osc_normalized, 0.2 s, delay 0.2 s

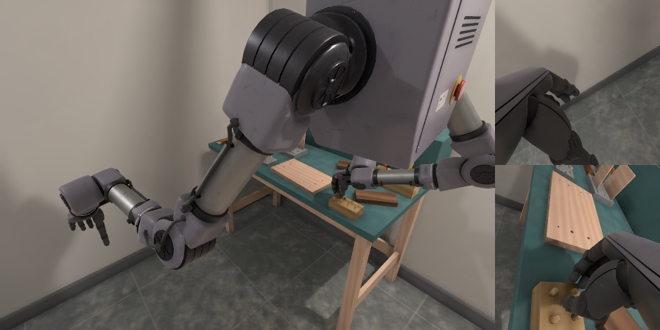R 221 -374 55, 0 0 -100, 81 -58 -1, 19, tips 15 30 125, 22 64 125, 5 64 125, -11 40 66, -27 38 59. L 593 425 148, 0 0 -100, -100 0 0, 96, tips 15 12 123, 26 -105 124, 5 -106 125, -16 -106 122, -40 -102 103. Base. Camera -154 489 669, 65 -60 -47, -70 -72 -4

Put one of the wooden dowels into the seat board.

[0.000, 0.000, 0.000, 0.000, 0.000, 0.000, 0.85, 0.000, 0.012, 0.000, 0.000, -0.006, 0.000, 0.000, -0.008, 0.001, 0.000, 0.000, 0.000, 0.000, 0.000, 0.000, 0.000, 0.000, 0.000, 0.000, 0.000, 0.000, -1.00, 0.000, 0.000, 0.000, 0.000, 0.000, 0.000, 0.000, 0.000, 0.000, 0.000, 0.000, 0.000, 0.000, 0.000, 0.000, 0.000, 0.000, 0.000]
